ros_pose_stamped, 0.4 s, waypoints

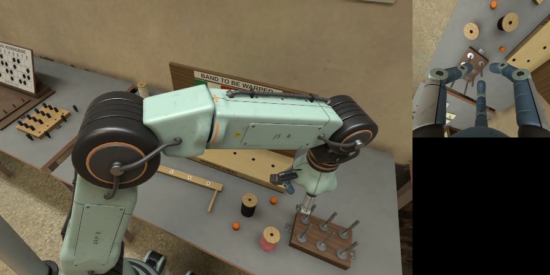R 300 -373 220, -1 1 -100, 99 14 0, 36, tips 0 -26 147, 22 13 147, -22 13 147. Base. Camera -34 -297 753, 59 31 -75, 42 -90 -4
pose: {position: {x: 0.2999, y: -0.3726, z: 0.2203}, orientation: {x: -0.655, y: -0.756, z: -0.002, w: 0.006}}
gripper: {position: 0.0357}
thumb: {thumb_x: 0.0000, thumb_y: -0.0262, thumb_z: 0.1465}
index: {index_x: 0.0221, index_y: 0.0130, index_z: 0.1467}
middle: {middle_x: -0.0222, middle_y: 0.0130, middle_z: 0.1467}
base: {forward: 0.0000, left: 0.0000, turn_left: 0.000}

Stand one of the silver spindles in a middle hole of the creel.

pose: {position: {x: 0.2832, y: -0.4791, z: 0.1755}, orientation: {x: -0.710, y: -0.704, z: -0.003, w: 0.005}}
gripper: {position: 0.0359}
thumb: {thumb_x: 0.0000, thumb_y: -0.0265, thumb_z: 0.1467}
index: {index_x: 0.0221, index_y: 0.0125, index_z: 0.1470}
middle: {middle_x: -0.0221, middle_y: 0.0125, middle_z: 0.1470}
